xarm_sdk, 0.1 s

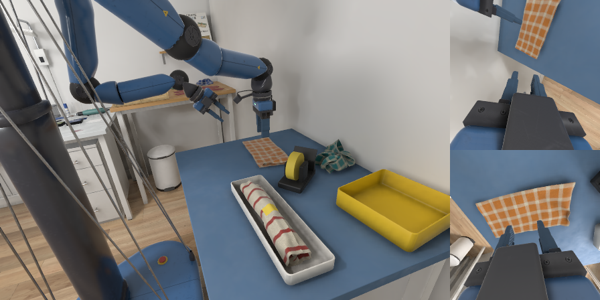R 583 69 83, 0 0 -100, -11 -99 0, 50. L 467 209 129, 69 -7 -72, -72 -9 -69, 30. Base. Camera 275 -688 397, 18 89 -42, 97 -24 -10
right.set_servo_cartesian([583.0, 69.5, 83.0, -179.9, 0.0, -6.4])
right.set_gripper_position(455)
left.set_servo_cartesian([466.8, 208.7, 128.6, -136.3, -6.7, -89.0])
left.set_gripper_position(270)
base.move(0.0, 0.0, 0.0)

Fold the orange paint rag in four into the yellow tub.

right.set_servo_cartesian([583.1, 69.3, 83.6, -179.9, 0.0, -6.4])
left.set_servo_cartesian([466.2, 209.3, 129.2, -136.4, -6.7, -89.0])
